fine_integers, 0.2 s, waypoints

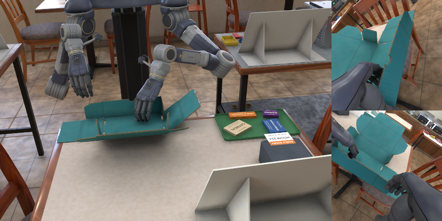R 371 -170 850, 3 16 -99, 100 7 4, 60, tips 15 9 124, 21 84 125, 4 84 125, -13 85 122, -28 87 109. L 459 48 774, -3 4 -100, -70 71 5, 72, tips 15 -3 125, 19 -94 125, 4 -86 124, -12 -83 122, -28 -85 109. Base. Camera 1588 31 1428, -86 7 -50, 10 99 -4
37107,-16992,84986,-20777,-22259,-2112,5991,1502,937,12440,2112,8444,12528,393,8412,12529,-1282,8519,12209,-2781,8683,10913,45923,4759,77369,11790,-28953,-834,7196,1540,-310,12503,1927,-9412,12469,434,-8601,12447,-1238,-8322,12202,-2764,-8493,10899,0,0,0

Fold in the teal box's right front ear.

36589,-17475,81641,-21073,-22647,-2388,6019,1540,894,12432,2115,8446,12501,393,8505,12529,-1258,8470,12166,-2795,8697,10920,45583,5011,76326,11568,-28744,-1480,6897,1461,-320,12503,2128,-8856,12574,421,-8541,12519,-1241,-8302,12200,-2765,-8499,10897,-26,-69,-8
